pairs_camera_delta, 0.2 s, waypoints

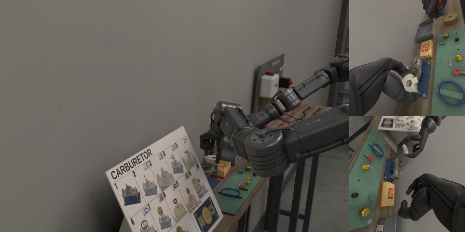R 266 82 1712, -39 76 52, -82 -4 -57, 9, tips 15 24 90, 15 54 92, 5 36 63, -8 34 56, -18 33 51. L 127 135 1530, -5 96 26, 35 27 -90, 43, tips 13 -10 104, 20 -65 106, 5 -66 105, -8 -35 50, -18 -34 45. Base. Camera 661, 5 -96 -27

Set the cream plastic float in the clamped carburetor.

R: position x=+0 y=+0 z=+0 grip=-3 thumb thumb_x=+0 thumb_y=+0 thumb_z=+0 index index_x=+1 index_y=-3 index_z=-1 middle middle_x=+0 middle_y=+0 middle_z=-1 ring ring_x=+0 ring_y=+0 ring_z=-1 little little_x=+0 little_y=+0 little_z=-1 | L: position x=-9 y=-26 z=+29 rotation rx=-0.2 ry=+11.5 rz=+3.3 grip=-14 thumb thumb_x=+0 thumb_y=-6 thumb_z=+0 index index_x=+0 index_y=+4 index_z=+0 middle middle_x=+0 middle_y=+3 middle_z=+0 ring ring_x=+0 ring_y=+0 ring_z=+1 little little_x=+0 little_y=+0 little_z=+0 | base forward=+0 left=+0 turn_left=+0.0
